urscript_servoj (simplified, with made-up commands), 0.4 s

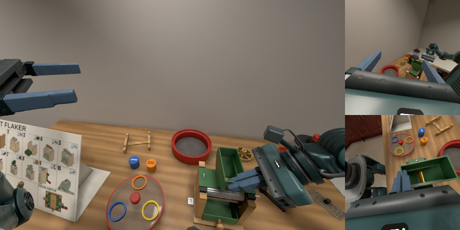R joints 34 57 -25 138 -81 77 -24, 305 -112 1119, 1 71 -71, 100 -1 0, 3. L joints 32 37 36 137 -74 87 -4, 327 232 1353, 55 -83 -7, -83 -54 -12, 110. Torso joints 487. Base. Camera 116 12 1435, 82 11 -55, 14 -99 0
right: servoj([0.5853, 0.9946, -0.4329, 2.4134, -1.4070, 1.3513, -0.4218])
right: rq_move(249)
left: servoj([0.5627, 0.6476, 0.6307, 2.3894, -1.2958, 1.5259, -0.0754])
left: rq_move(0)
set_torso([0.487])
set_base([0.000, 0.000, 0.0000])

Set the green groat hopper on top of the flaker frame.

right: servoj([0.5860, 0.9878, -0.4469, 2.4084, -1.4200, 1.3575, -0.4198])
right: rq_move(209)
left: servoj([0.5654, 0.6492, 0.6256, 2.3888, -1.2982, 1.5239, -0.0738])
set_base([0.000, 0.000, 0.0001])
